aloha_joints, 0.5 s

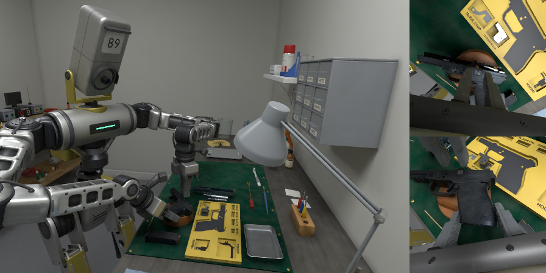R joints 79 39 -101 120 -113 34 9, 369 30 935, 14 70 -70, 98 -20 0, 57. L joints 78 37 -77 117 -97 100 140, 370 115 979, 0 1 -100, 88 -48 0, 20. Torso joints 439. Base. Camera 842 -518 1401, -51 82 -27, 84 54 4
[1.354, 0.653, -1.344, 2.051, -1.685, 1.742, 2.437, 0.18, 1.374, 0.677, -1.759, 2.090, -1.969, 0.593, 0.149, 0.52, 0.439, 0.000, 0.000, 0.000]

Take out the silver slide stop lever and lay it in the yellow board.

[1.310, 0.655, -1.371, 2.037, -1.734, 1.701, 2.428, 0.18, 1.375, 0.675, -1.759, 2.088, -1.965, 0.594, 0.147, 0.43, 0.439, 0.000, 0.000, 0.000]
